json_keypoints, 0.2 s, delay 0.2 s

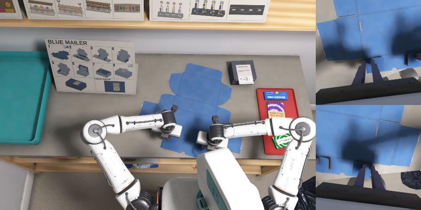R 334 -49 823, -1 0 -100, -23 -97 0, 20. L 381 151 823, 0 0 -100, -23 -97 0, 20. Base. Camera 8 183 2127, 39 1 -92, 4 -100 1
{"right": {"points": [334.5, -48.5, 942.7, 338.3, -29.4, 822.6, 329.2, -68.2, 822.8]}, "left": {"points": [381.1, 150.8, 943.2, 376.3, 131.5, 823.3, 385.2, 170.1, 823.2]}, "base": [0.0, 0.0, 0.000]}

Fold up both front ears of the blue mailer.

{"right": {"points": [325.4, -90.0, 1003.0, 329.5, -70.8, 883.0, 320.5, -109.6, 883.1]}, "left": {"points": [389.4, 191.0, 1003.5, 384.8, 171.8, 883.5, 393.7, 210.4, 883.5]}, "base": [-0.1, 0.0, 0.000]}
